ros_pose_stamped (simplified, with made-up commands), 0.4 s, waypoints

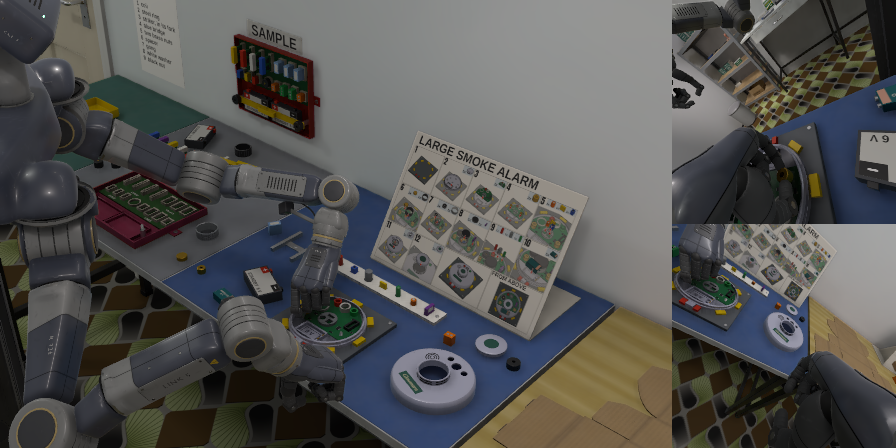R 423 -413 115, 0 0 -100, 94 33 0, 11, tips 17 28 106, 17 65 108, 6 43 74, -10 40 66, -21 39 60. L 492 -72 20, -2 -4 -100, 63 78 -4, 4, tips 18 -33 105, 18 -61 107, 7 -45 62, -10 -42 56, -22 -42 51. Base. Camera 209 -1402 1070, 21 82 -53, 97 -25 -1
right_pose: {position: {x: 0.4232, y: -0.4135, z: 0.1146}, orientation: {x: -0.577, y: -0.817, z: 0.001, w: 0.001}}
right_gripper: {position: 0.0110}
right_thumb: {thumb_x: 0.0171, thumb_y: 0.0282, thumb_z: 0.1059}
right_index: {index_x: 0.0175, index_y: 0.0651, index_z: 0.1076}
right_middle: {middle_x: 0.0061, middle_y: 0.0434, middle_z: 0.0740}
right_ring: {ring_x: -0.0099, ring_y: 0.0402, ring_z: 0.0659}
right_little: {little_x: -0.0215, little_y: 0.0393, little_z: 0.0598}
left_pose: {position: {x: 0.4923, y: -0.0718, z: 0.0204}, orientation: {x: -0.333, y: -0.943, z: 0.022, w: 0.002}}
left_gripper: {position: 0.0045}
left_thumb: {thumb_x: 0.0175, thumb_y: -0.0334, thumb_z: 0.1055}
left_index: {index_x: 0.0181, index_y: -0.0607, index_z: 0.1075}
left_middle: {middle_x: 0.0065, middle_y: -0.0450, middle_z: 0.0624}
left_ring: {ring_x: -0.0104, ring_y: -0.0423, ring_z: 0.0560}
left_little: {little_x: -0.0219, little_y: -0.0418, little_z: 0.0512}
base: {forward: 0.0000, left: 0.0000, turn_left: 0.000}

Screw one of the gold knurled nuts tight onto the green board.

right_pose: {position: {x: 0.4232, y: -0.4128, z: 0.1149}, orientation: {x: -0.577, y: -0.817, z: 0.001, w: 0.001}}
right_gripper: {position: 0.0111}
right_thumb: {thumb_x: 0.0170, thumb_y: 0.0280, thumb_z: 0.1060}
right_index: {index_x: 0.0175, index_y: 0.0644, index_z: 0.1074}
right_middle: {middle_x: 0.0057, middle_y: 0.0435, middle_z: 0.0739}
right_ring: {ring_x: -0.0099, ring_y: 0.0399, ring_z: 0.0658}
right_little: {little_x: -0.0213, little_y: 0.0393, little_z: 0.0599}
left_pose: {position: {x: 0.4921, y: -0.0713, z: 0.0185}, orientation: {x: -0.333, y: -0.943, z: 0.022, w: 0.002}}
left_gripper: {position: 0.0096}
left_thumb: {thumb_x: 0.0178, thumb_y: -0.0302, thumb_z: 0.1066}
left_index: {index_x: 0.0184, index_y: -0.0640, index_z: 0.1076}
left_middle: {middle_x: 0.0065, middle_y: -0.0450, middle_z: 0.0623}
left_ring: {ring_x: -0.0107, ring_y: -0.0426, ring_z: 0.0556}
left_little: {little_x: -0.0214, little_y: -0.0418, little_z: 0.0513}
base: {forward: 0.0002, left: 0.0001, turn_left: 0.000}
